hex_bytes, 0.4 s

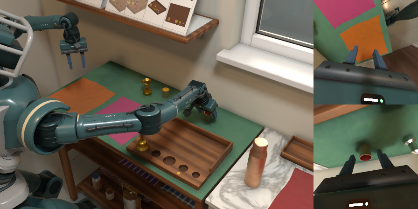R 207 942 1187, 31 87 38, -78 0 63, 65. L -367 773 1328, 0 100 0, -97 1 -22, 44. Base. Camera 983, -1 60 80, 100 2 0

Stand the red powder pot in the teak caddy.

7FE80581D8067EA7FCC38800800800800800800988800800800
